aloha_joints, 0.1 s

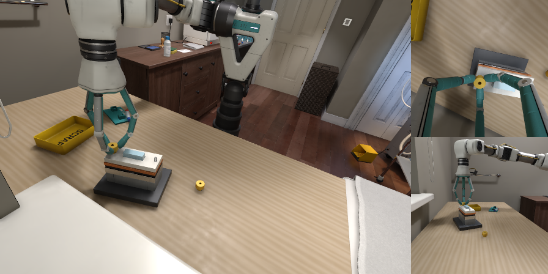R joints 110 23 -106 73 104 -84 -37, 733 -136 894, 0 0 -100, 10 99 0, 18, tips 0 -15 199, 14 8 199, -13 9 199. Torso joints 256. Base. Camera 1042 172 1214, -80 -22 -55, -35 93 14
[1.922, 0.407, -1.844, 1.270, 1.821, -1.462, -0.648, 0.10, 0.000, -0.015, 0.199, 0.014, 0.008, 0.199, -0.013, 0.009, 0.199, 0.256, 0.000, 0.000, 0.000]

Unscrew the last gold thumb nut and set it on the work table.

[1.901, 0.416, -1.806, 1.274, 1.792, -1.479, -1.248, 0.02, 0.000, 0.004, 0.192, -0.012, -0.007, 0.188, 0.011, -0.005, 0.188, 0.256, 0.000, 0.000, 0.000]
